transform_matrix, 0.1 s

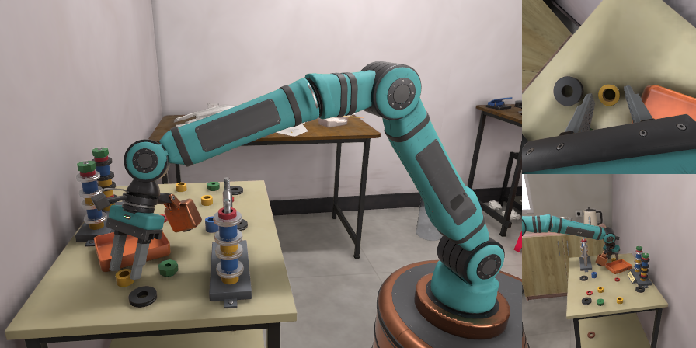R 948 321 27, 21 36 -91, 87 -50 0, 49. Camera 669 1002 489, 1 -94 -35, -100 0 -1
matrix: 0.453 0.868 0.205 0.948 0.791 -0.497 0.358 0.321 0.412 0.000 -0.911 0.027; gripper: 0.049

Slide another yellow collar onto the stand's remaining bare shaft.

matrix: 0.453 0.868 0.204 0.948 0.795 -0.497 0.349 0.321 0.404 0.004 -0.915 0.027; gripper: 0.023
